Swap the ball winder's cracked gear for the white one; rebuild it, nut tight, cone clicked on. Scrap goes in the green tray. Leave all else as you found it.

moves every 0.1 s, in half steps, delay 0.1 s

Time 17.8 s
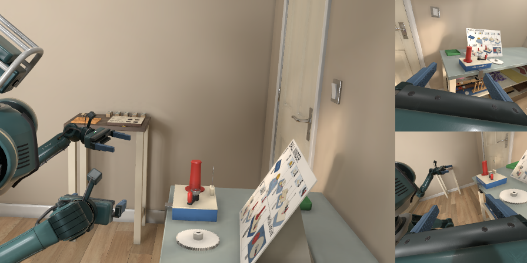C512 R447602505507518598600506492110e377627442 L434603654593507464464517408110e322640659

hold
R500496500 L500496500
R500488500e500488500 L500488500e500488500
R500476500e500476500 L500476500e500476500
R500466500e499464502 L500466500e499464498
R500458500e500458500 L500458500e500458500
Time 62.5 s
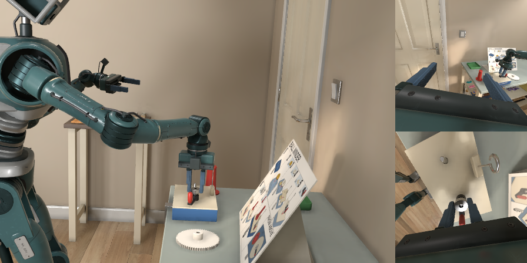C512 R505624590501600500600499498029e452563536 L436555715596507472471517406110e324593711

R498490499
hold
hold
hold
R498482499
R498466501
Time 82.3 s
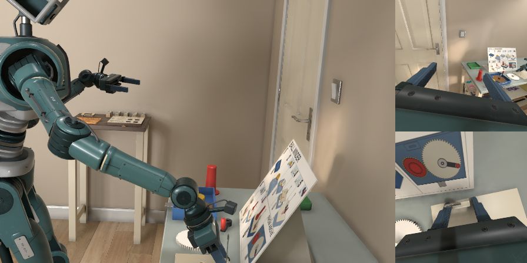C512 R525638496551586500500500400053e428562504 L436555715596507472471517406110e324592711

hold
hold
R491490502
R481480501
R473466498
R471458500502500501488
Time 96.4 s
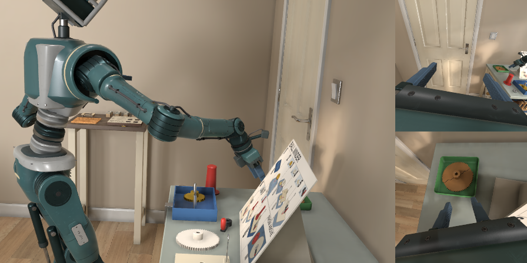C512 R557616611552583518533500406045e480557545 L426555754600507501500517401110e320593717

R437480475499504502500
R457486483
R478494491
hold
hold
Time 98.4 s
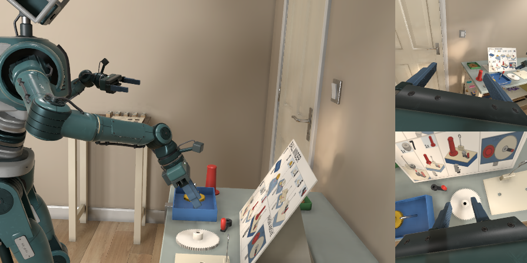C512 R507613539554584501502500400045e420549494 L436555715596507472471517406110e324593711

hold
hold
R500514500
R500528500
R498538499
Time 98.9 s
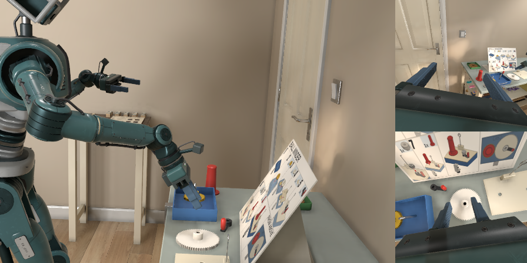C512 R507615539554584501502500400045e420550494 L436555715596507472471517406110e324593711

R500534500
R499520502
R500506500
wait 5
R501500502
hold
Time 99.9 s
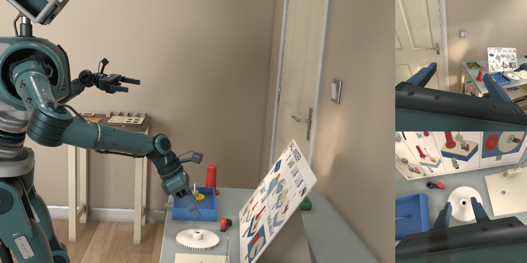C512 R507621539554584501502500400045e420553495 L436555715596507472471517406110e324593711

R502500501
hold
hold
R502512499
R503526497501502498500
R503540497
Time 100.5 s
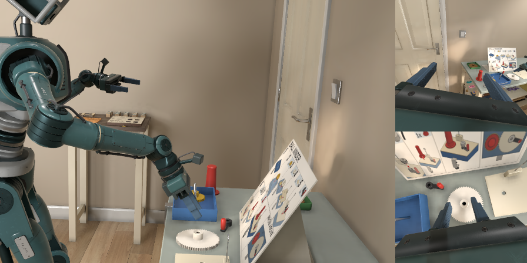C512 R508622539555584501502500400045e420554495 L436555715596507472471517406110e324593711

R506546495
R505546497
R504544499
R504536499
R502528499
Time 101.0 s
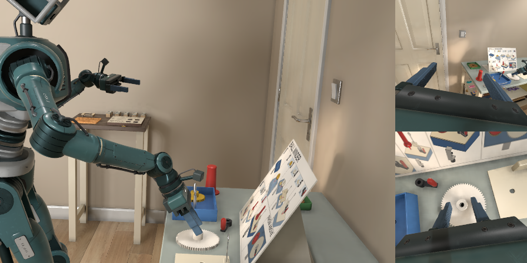C512 R509635538555583501501500400045e421561498 L436555715596507472471517406110e324593711

R502516501
R500506500
hold
R500500500500500500468
hold
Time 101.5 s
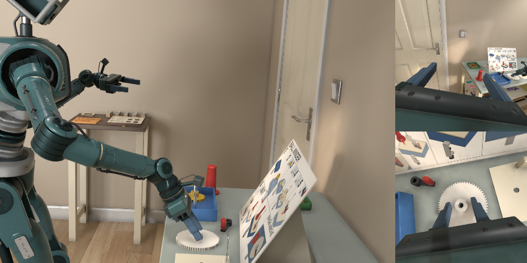C512 R509637538555583501501500400044e421562499 L436555715596507472471517406110e324593711

hold
hold
hold
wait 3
R500482500
R499462502
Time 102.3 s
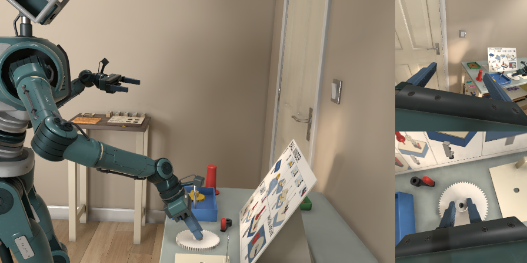C512 R509637538555583501501500400027e421562499 L436555715596507472471517406110e324593711

R500444513500498500500
R497438530500494500500
R497430553500490500500
R497430574500486500500
R496442591500484500500
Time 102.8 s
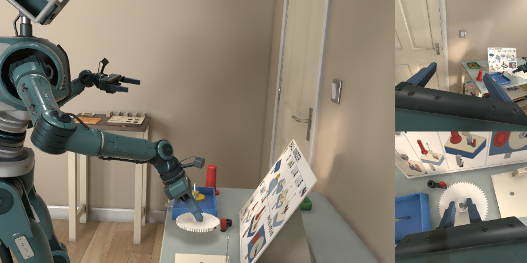C512 R509623544555584503505500400027e422558497 L436555715596507472471517406110e324593711

R495460601500484500500
R493478607500484500500e539534545
R494492611500484500500e540538554
R493500613500486500500e540540560
R493504607500486500500
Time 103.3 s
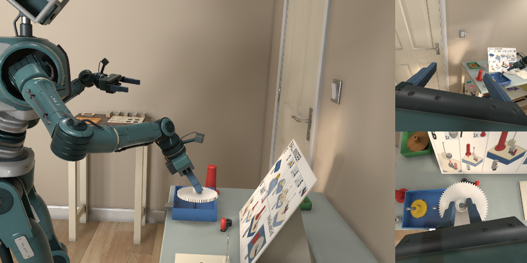C512 R508614570554584510519500402027e430565507 L436555715596507472471517406110e324592711

R496502582501488498500
R498502556502492499500
R498502529
hold
hold
